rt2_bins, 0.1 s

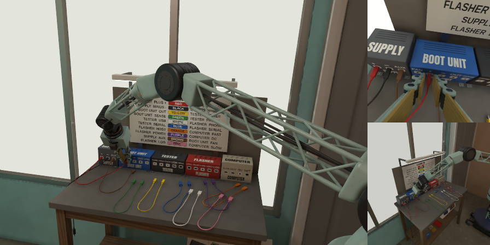R 920 -746 72, 0 -56 -83, -100 1 0, 22. Camera 386 554 694, 16 -94 -28, -98 -18 4

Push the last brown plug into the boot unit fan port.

0 124 131 135 125 129 126 223
